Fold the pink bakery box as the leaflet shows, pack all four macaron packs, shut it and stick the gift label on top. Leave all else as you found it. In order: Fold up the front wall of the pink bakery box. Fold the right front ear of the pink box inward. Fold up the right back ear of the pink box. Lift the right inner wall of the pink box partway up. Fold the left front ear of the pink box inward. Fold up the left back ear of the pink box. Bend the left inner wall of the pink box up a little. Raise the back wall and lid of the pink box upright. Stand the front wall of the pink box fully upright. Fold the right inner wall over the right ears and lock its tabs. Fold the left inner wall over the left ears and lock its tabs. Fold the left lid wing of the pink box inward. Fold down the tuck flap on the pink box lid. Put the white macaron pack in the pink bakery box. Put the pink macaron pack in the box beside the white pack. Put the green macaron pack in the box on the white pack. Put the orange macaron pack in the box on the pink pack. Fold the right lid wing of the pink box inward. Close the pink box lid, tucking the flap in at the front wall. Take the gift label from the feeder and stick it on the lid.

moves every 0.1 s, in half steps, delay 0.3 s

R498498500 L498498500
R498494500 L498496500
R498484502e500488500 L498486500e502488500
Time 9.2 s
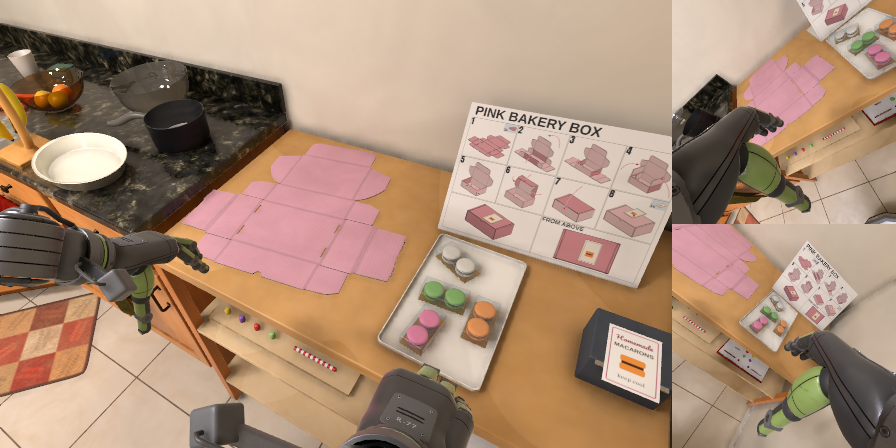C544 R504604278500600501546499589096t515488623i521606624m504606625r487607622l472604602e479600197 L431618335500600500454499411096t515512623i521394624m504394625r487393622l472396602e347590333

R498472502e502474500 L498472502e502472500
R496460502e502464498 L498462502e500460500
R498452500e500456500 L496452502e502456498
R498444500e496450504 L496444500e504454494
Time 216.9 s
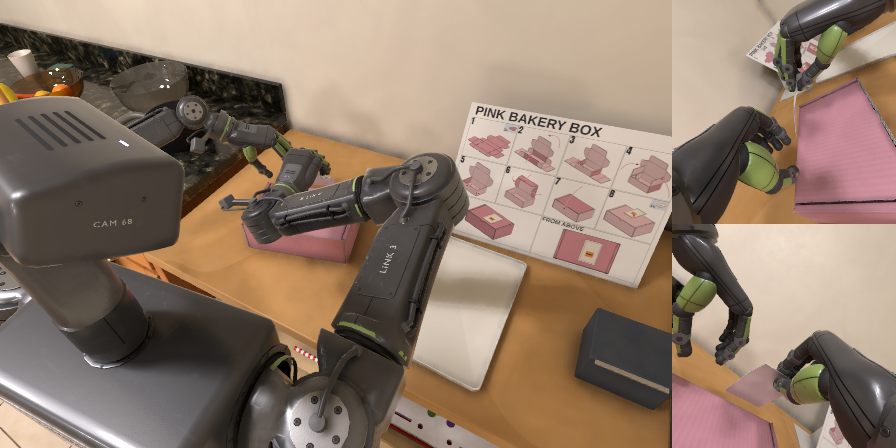C544 R473631426531565570518424562000t515542624i521552626m504554625r488547620l473549609e521591353 L454641441530596500405530497030t515475624i521430626m504430625r487430621l473428609e357614399

hold
hold
hold
R502498496
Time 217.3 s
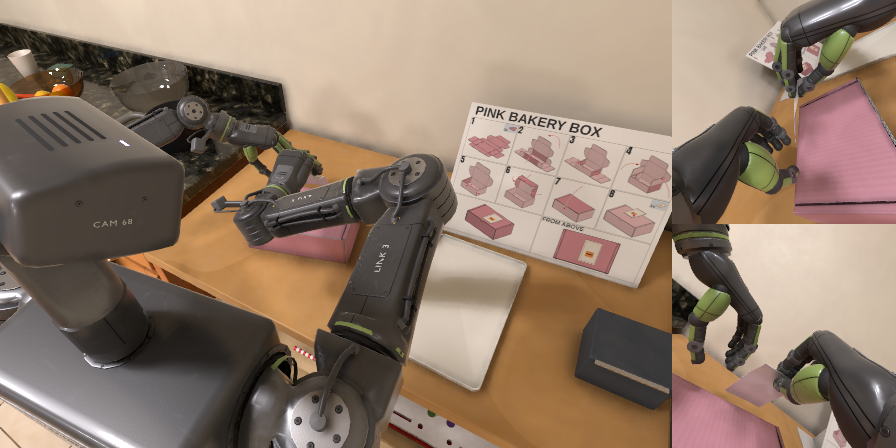C544 R472631426531564571518423562000t515542624i521552626m504554625r488547620l473549609e521592354 L455641441529596501404529497030t515475624i521430626m504430625r487430621l473428609e357614399

R504498494
hold
hold
hold
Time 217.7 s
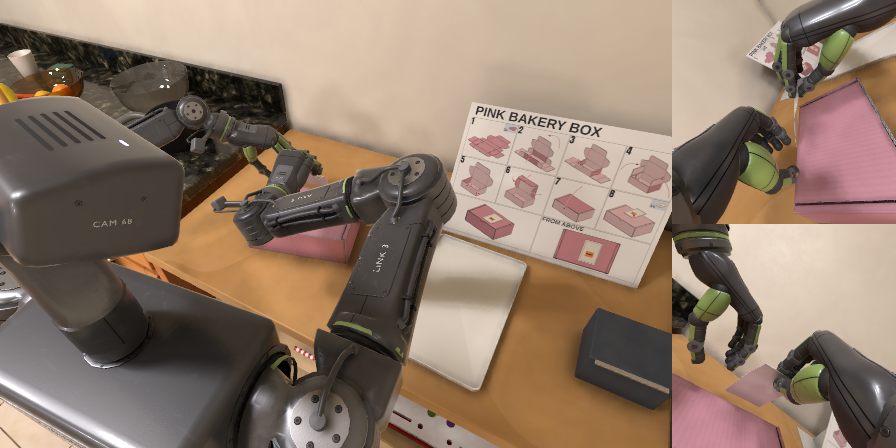C544 R472631426531564571518423562000t515542624i521552626m504554625r488547620l473549609e521592354 L454641441530596500405530497030t515475624i521430626m504430625r487430621l473428609e357614399

R501516488
R499536478 L504498496
R495544474e494522508 L520504491
R495542474498500500500e490520507 L541508482
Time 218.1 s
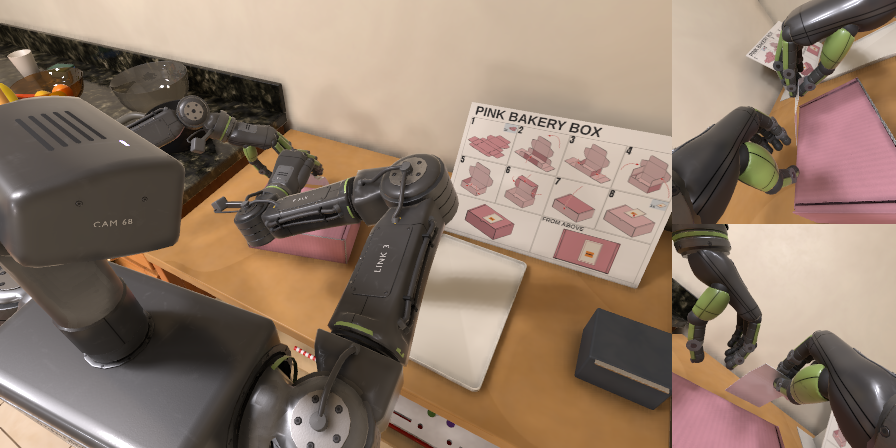C544 R472631426531564571518423562000t515542624i521552626m504554625r488547620l473549609e521592354 L454641441530596500405530497030t515475624i521430626m504430625r487430621l473428609e357614399

R493542474t503511496m500495497e492524508 L563514475
R495542472e492530508 L580518470502498500500
R496540470e488528507 L586522468
R494538470 L582522470
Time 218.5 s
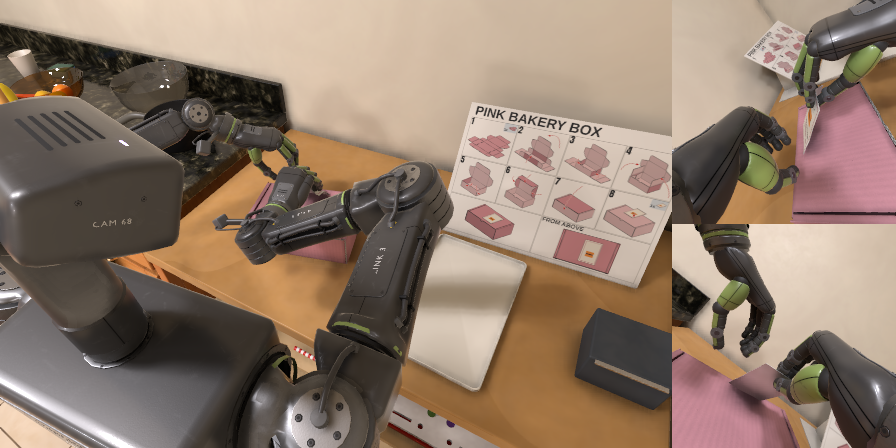C544 R471641421531564570518424562000t515542624i521552626m504554625r488547620l473549609e519598355 L460643439530596500405530497030t515475624i521430626m504430625r487430621l473428609e362615401

R493530476 L559524477
R495518482 L537528484
R497508490 L516530491500498498500
L504530494
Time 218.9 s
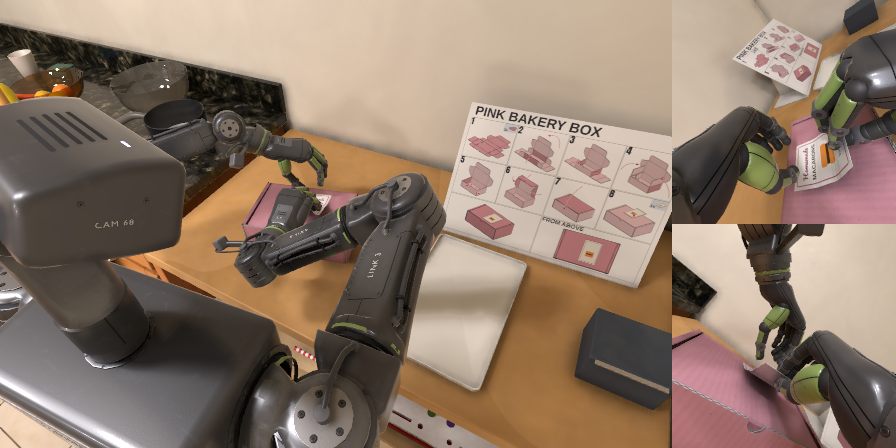C544 R470650415531565570518424562000t515542624i521552626m504553624r488547620l473549609e517604357 L477648433529596501404529496030t515475624i521430626m504430625r487430621l473428609e373616403

L500518498
hold
R500498498500500500500
Lt499503501
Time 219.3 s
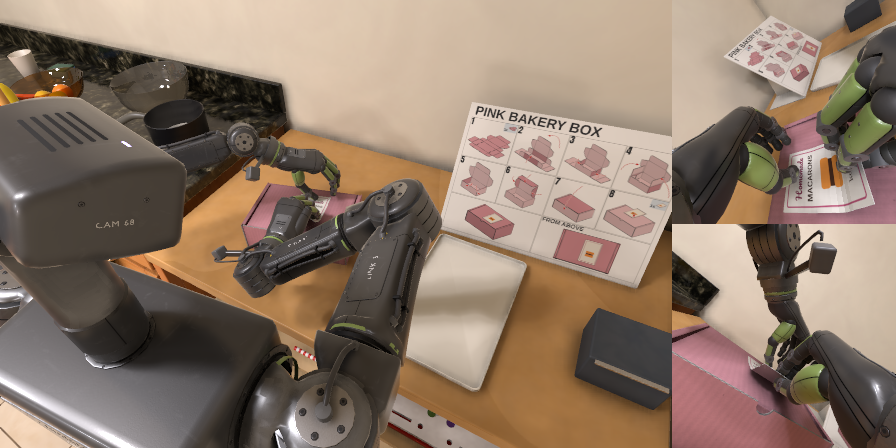C544 R469652413531564570518424562000t515542624i521552626m504553624r488548620l473549609e517605357 L480653432530595501405530495029t515474624i521430626m504430625r487430621l473428609e374619403

R500498498t502509497i500493498m500497499 L502508496t499503501
Rt501503499i500498499m500499499 L500492492t499504501
Rt500499500i500501500m500501500r500501500l500501500 L499474484
Rt500497500i500504500m500503500r500504500l500504500 L492472468e482480499
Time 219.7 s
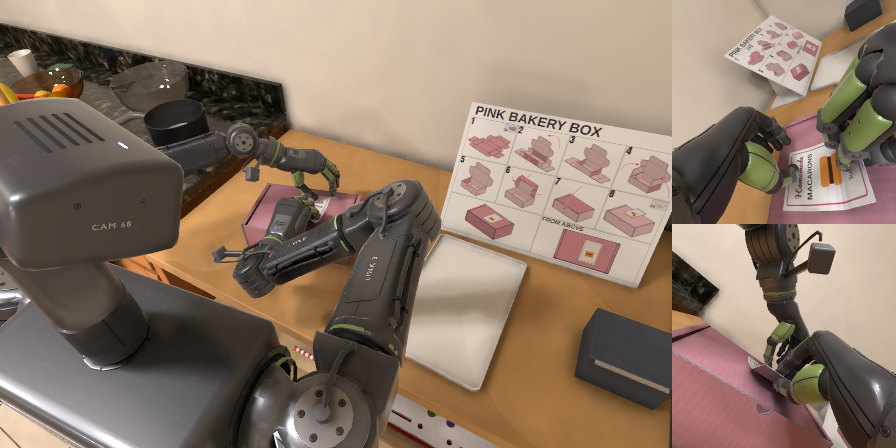C544 R469652413531564570518424562000t515542624i521552626m504553624r488548620l473549609e517605357 L480653432530595501405530495028t516474624i521430626m504430625r487430621l473428609e374619403

R500494496t500495500i500506500m500505500r500506500l500505500 L486490451t500499500
Rt500488500i500513500m500510501r500514501l499517501 L490518461
R502496496t500487500i500509500m500508501l500514500 L497536484
R504496498t500489499r500510501 L500530498
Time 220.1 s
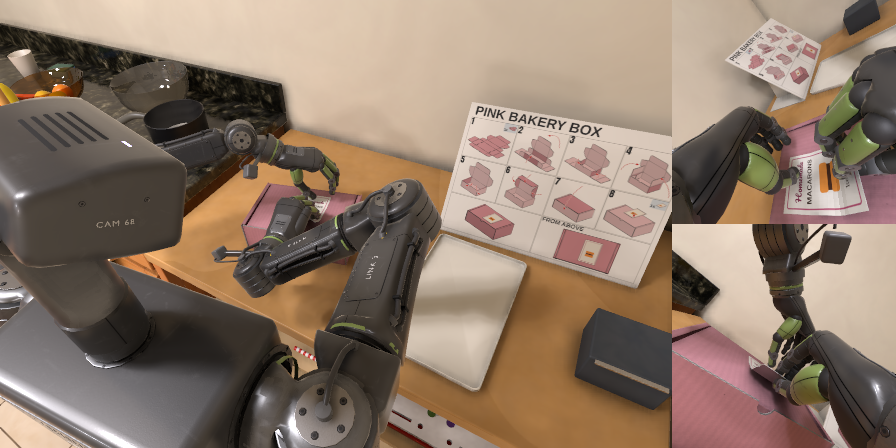C544 R469652414531564570518424562000t515540624i521555626m504555624r488550620l473551609e517605357 L479650427530595501405530496032t515477625i521430626m504430625r487430621l473428609e370616403

R502496496t500495500l500503499
R501496490496500502500t500501500 L504514498
R497496482492500502500t500503501 Lt500504501
R497494478490500501500i500499499 Lt500505501
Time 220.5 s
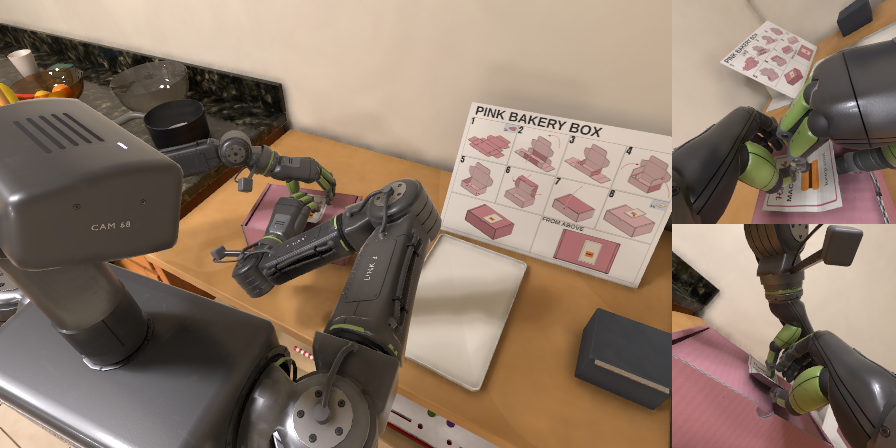C544 R469651413531564570518424562022t515527624i521565626m504564625r488563621l473566609e517605357 L478654424530595502405531495027t515473624i521430626m504430625r487430621l473428609e369618402

R497494478490500503500t500502500e504490498
R497494478490500503500 Lt499506501
R501490476490500503500t500495500i500507501m500507501r500506500l500506500
R533480472486500503500t500482500i500518500m500518500r500515500l499517500
